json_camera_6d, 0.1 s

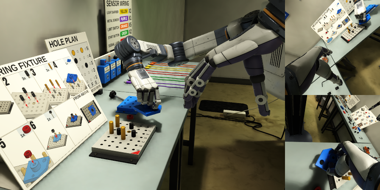R 22 45 912, 2 94 33, 56 27 -79, 17, tips 17 24 107, 17 68 108, 6 45 62, -10 43 56, -22 42 51. L 144 15 447, 0 94 33, 91 14 -40, 96, tips 15 12 123, 21 -106 124, 4 -106 125, -13 -107 122, -28 -104 102. Base. Camera 415, -1 -94 -33
{"right": {"position": [0.022, 0.045, 0.912], "rotation": [0.831, -0.203, 0.519, 0.556, 0.265, -0.787], "gripper": 0.017, "thumb": [0.017, 0.024, 0.107], "index": [0.017, 0.068, 0.108], "middle": [0.006, 0.045, 0.062], "ring": [-0.010, 0.043, 0.056], "little": [-0.022, 0.042, 0.051]}, "left": {"position": [0.144, 0.015, 0.447], "rotation": [0.425, -0.301, 0.854, 0.905, 0.137, -0.403], "gripper": 0.096, "thumb": [0.015, 0.012, 0.123], "index": [0.021, -0.106, 0.124], "middle": [0.004, -0.106, 0.125], "ring": [-0.013, -0.107, 0.122], "little": [-0.028, -0.104, 0.102]}, "base": [0.000, 0.000, 0.000]}

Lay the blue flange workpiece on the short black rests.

{"right": {"position": [-0.004, 0.049, 0.879], "rotation": [0.652, -0.267, 0.710, 0.758, 0.211, -0.617], "gripper": 0.002, "thumb": [0.018, 0.036, 0.103], "index": [0.019, 0.056, 0.102], "middle": [0.006, 0.045, 0.062], "ring": [-0.010, 0.043, 0.056], "little": [-0.021, 0.041, 0.051]}, "left": {"position": [0.144, 0.015, 0.447], "rotation": [0.425, -0.303, 0.853, 0.905, 0.139, -0.402], "gripper": 0.096, "thumb": [0.015, 0.012, 0.123], "index": [0.021, -0.106, 0.124], "middle": [0.004, -0.106, 0.125], "ring": [-0.013, -0.107, 0.122], "little": [-0.028, -0.104, 0.102]}, "base": [0.000, 0.000, 0.000]}
